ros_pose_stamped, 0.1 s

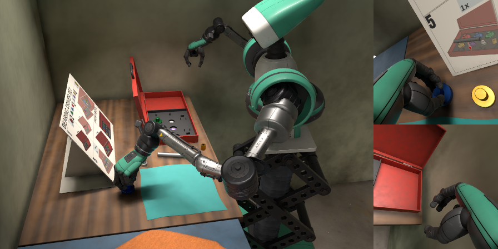R 361 -417 205, 0 -1 -100, 98 -18 0, 36, tips 15 21 125, 24 72 126, 6 72 125, -10 40 66, -21 40 59. L 543 301 34, 0 0 -100, -82 -57 0, 10, tips 16 -33 124, 24 -57 125, 6 -59 126, -10 -40 60, -21 -40 54. Base. Camera 291 1181 810, 5 -86 -51, -100 -8 3
right_pose: {position: {x: 0.3609, y: -0.4174, z: 0.2050}, orientation: {x: 0.769, y: 0.639, z: -0.003, w: 0.001}}
right_gripper: {position: 0.0359}
right_thumb: {thumb_x: 0.0152, thumb_y: 0.0211, thumb_z: 0.1248}
right_index: {index_x: 0.0238, index_y: 0.0718, index_z: 0.1256}
right_middle: {middle_x: 0.0062, middle_y: 0.0721, middle_z: 0.1253}
right_ring: {ring_x: -0.0097, ring_y: 0.0402, ring_z: 0.0658}
right_little: {little_x: -0.0215, little_y: 0.0396, little_z: 0.0593}
left_pose: {position: {x: 0.5426, y: 0.3010, z: 0.0341}, orientation: {x: 0.885, y: -0.466, z: 0.000, w: 0.002}}
left_gripper: {position: 0.0099}
left_thumb: {thumb_x: 0.0157, thumb_y: -0.0330, thumb_z: 0.1236}
left_index: {index_x: 0.0237, index_y: -0.0573, index_z: 0.1249}
left_middle: {middle_x: 0.0059, middle_y: -0.0586, middle_z: 0.1256}
left_ring: {ring_x: -0.0096, ring_y: -0.0400, ring_z: 0.0597}
left_little: {little_x: -0.0209, little_y: -0.0400, little_z: 0.0536}
base: {forward: 0.0000, left: 0.0000, turn_left: 0.000}

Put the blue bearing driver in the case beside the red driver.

right_pose: {position: {x: 0.3608, y: -0.4175, z: 0.2050}, orientation: {x: 0.769, y: 0.639, z: -0.003, w: 0.001}}
right_thumb: {thumb_x: 0.0151, thumb_y: 0.0207, thumb_z: 0.1248}
right_index: {index_x: 0.0238, index_y: 0.0719, index_z: 0.1257}
right_ring: {ring_x: -0.0099, ring_y: 0.0404, ring_z: 0.0650}
right_little: {little_x: -0.0214, little_y: 0.0396, little_z: 0.0593}
left_pose: {position: {x: 0.5408, y: 0.2964, z: 0.0668}, orientation: {x: 0.885, y: -0.466, z: 0.000, w: 0.002}}
left_gripper: {position: 0.0000}
left_thumb: {thumb_x: 0.0158, thumb_y: -0.0441, thumb_z: 0.1204}
left_index: {index_x: 0.0227, index_y: -0.0525, index_z: 0.1234}
left_middle: {middle_x: 0.0057, middle_y: -0.0517, middle_z: 0.1227}
left_ring: {ring_x: -0.0097, ring_y: -0.0400, ring_z: 0.0584}
left_little: {little_x: -0.0205, little_y: -0.0399, little_z: 0.0525}
base: {forward: 0.0000, left: -0.0001, turn_left: 0.000}
